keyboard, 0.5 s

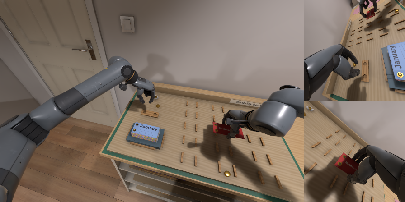R 323 457 313, 0 100 -1, 26 1 97, 51, tips 16 13 123, 27 81 125, 6 81 124, -14 43 56. L -26 436 471, 0 100 0, -97 0 -25, 7, tips 17 -29 123, 25 -63 125, 6 -44 75, -13 -40 67. Base. Camera 558, 0 68 73, 100 0 0

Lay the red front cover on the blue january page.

R> a121 r1 w3 e1 x15
